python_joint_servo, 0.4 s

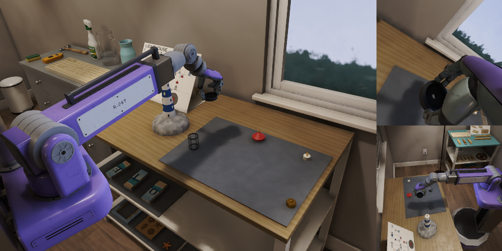R joints -14 95 52 -10 -59 16, 677 139 1020, 0 -1 -100, 100 -1 0, 52, tips 15 13 122, 24 79 123, 6 80 123, -8 29 65, -17 31 56. Torso joints 676. Camera 23 -703 1565, 45 71 -54, 81 -58 -9
arm.servo_j([-0.239, 1.655, 0.052, -0.177, -1.029, 0.284])
arm.gripper.move(0.052)
arm.move_thumb(0.015, 0.013, 0.122)
arm.move_index(0.024, 0.079, 0.123)
arm.move_middle(0.006, 0.080, 0.123)
arm.move_ring(-0.008, 0.029, 0.065)
arm.move_little(-0.017, 0.031, 0.056)
torso.move(0.676)

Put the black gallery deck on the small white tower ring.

arm.servo_j([-0.406, 1.740, 0.054, -0.267, -1.150, 0.444])
arm.gripper.move(0.037)
arm.move_thumb(0.016, 0.028, 0.119)
arm.move_index(0.023, 0.069, 0.122)
arm.move_middle(0.006, 0.071, 0.122)
arm.move_ring(-0.008, 0.029, 0.064)
arm.move_little(-0.017, 0.031, 0.057)
